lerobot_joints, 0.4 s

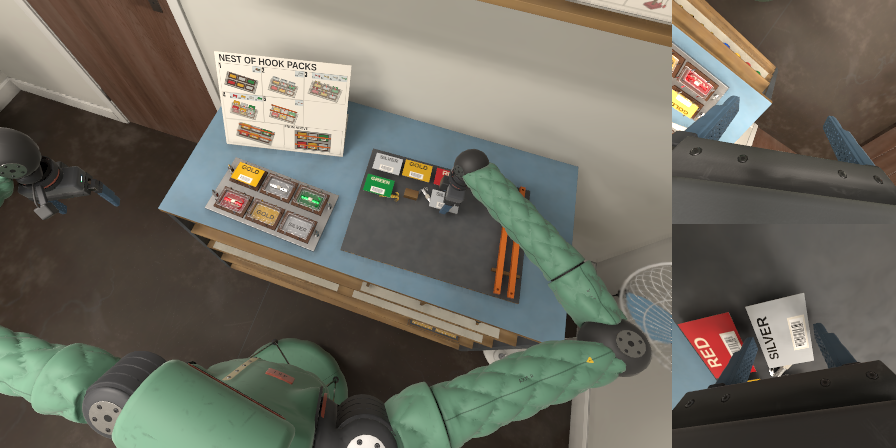R joints 105 65 -107 104 95 -85 -44, 747 -438 38, 0 0 -100, -99 14 0, 74. L joints 127 87 -90 130 116 -115 68, 445 469 291, 0 0 -100, -34 94 0, 110. Torso joints 464. Base. Camera 214 -148 1000, 37 5 -93, 17 -99 2
{"right_j1.pos": 105.2, "right_j2.pos": 64.9, "right_j3.pos": -107.4, "right_j4.pos": 104.2, "right_j5.pos": 95.1, "right_j6.pos": -84.6, "right_j7.pos": -44.1, "right_grip.pos": 68, "left_j1.pos": 126.6, "left_j2.pos": 87.3, "left_j3.pos": -90.3, "left_j4.pos": 130.0, "left_j5.pos": 116.2, "left_j6.pos": -115.4, "left_j7.pos": 68.5, "left_grip.pos": 100, "t1.pos": 463.7, "forward.pos": 0.0, "left.pos": 0.0, "turn_left.pos": 0.0}

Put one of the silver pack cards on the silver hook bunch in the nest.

{"right_j1.pos": 105.0, "right_j2.pos": 64.8, "right_j3.pos": -107.4, "right_j4.pos": 104.1, "right_j5.pos": 95.0, "right_j6.pos": -84.5, "right_j7.pos": -44.7, "right_grip.pos": 57, "left_j1.pos": 126.6, "left_j2.pos": 87.3, "left_j3.pos": -90.3, "left_j4.pos": 130.0, "left_j5.pos": 116.2, "left_j6.pos": -115.4, "left_j7.pos": 68.5, "left_grip.pos": 100, "t1.pos": 463.7, "forward.pos": 0.0, "left.pos": 0.0, "turn_left.pos": 0.0}
